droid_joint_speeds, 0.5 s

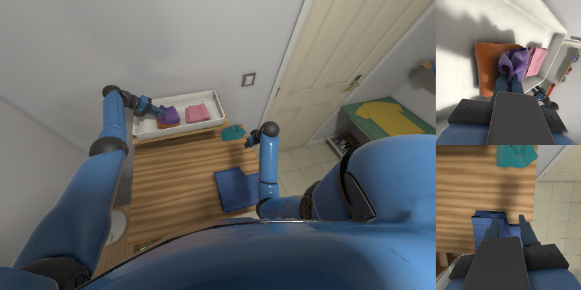R joints 18 4 117 10 -103 -25, 491 -313 1064, 34 6 -94, 17 -98 0, 45. L joints 6 60 34 43 -95 -1, 740 135 1177, 5 -68 -73, 0 -73 68, 13. Torso joints 836. Base. Camera 98 -18 1749, 53 -14 -84, -26 -97 0

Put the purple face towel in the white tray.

[0.00, 0.00, 0.00, 0.00, 0.00, 0.00, 0.53, 0.02, 0.01, -0.01, -0.01, -0.01, -0.01, 0.70, 0.000, 0.000, 0.000, 0.000]
